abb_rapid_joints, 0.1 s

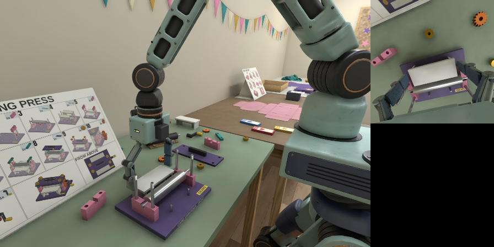R joints -38 38 -7 111 8 31 26, 414 250 858, 0 0 -100, 0 -100 0, 138. Torso joints 385. Base. Camera 43 638 1203, 53 -79 -33, -83 -56 3
MoveAbsJ [-38.5,38.2,-6.6,111.3,7.9,30.6,26.3], vmax, fine, tool0;
g_MoveTo 138.0;
Set_torso [384.6];
Set_base [0.0,0.0,0.0];

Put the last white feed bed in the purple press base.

MoveAbsJ [-39.1,33.9,-7.3,111.6,7.1,34.7,26.9], vmax, fine, tool0;
Set_base [0.0,0.1,0.0];
